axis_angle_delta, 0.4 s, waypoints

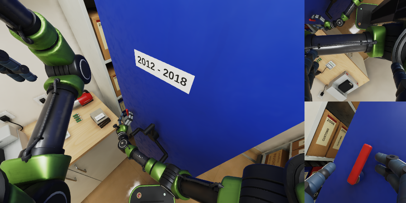R 607 183 515, 95 -17 25, -28 -82 50, 71, tips 0 -45 145, 12 43 147, -12 43 147. L 231 251 1079, 0 0 -100, -100 0 0, 126, tips 0 75 145, 12 -74 147, -12 -74 147. Camera 113 0 1205, 67 -2 -74, -3 -100 0

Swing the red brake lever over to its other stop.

right position: 2.5 2.4 -0.7; rotation: -0.68 0.74 0.00 15.6; gripper: 7.1; thumb: 0.0 0.0 -0.1; index: 0.0 0.0 0.0; middle: 0.0 -0.1 0.0
left position: 0.0 0.0 0.0; rotation: 0.81 -0.59 -0.03 0.1
